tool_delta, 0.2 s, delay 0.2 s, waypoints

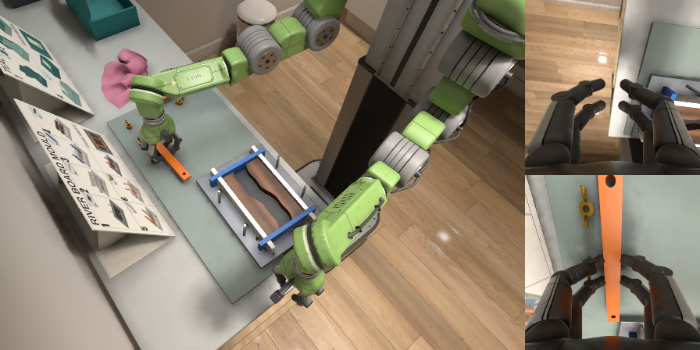R -228 931 635, 0 100 0, 74 0 67, 18, tips 19 -17 146, 18 17 146, -18 17 146, -18 -17 146. L 137 842 220, 0 100 0, -68 0 73, 20, tips 19 18 147, 18 -18 147, -18 -18 146, -18 17 146. Base. Camera 1789, 6 85 52, 100 -7 0

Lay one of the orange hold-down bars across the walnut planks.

R490504475500500500485t500520490i500468484m500469484r500531484 L500499500500500500499t500500499i500500500m500500500r500500500 B500500500
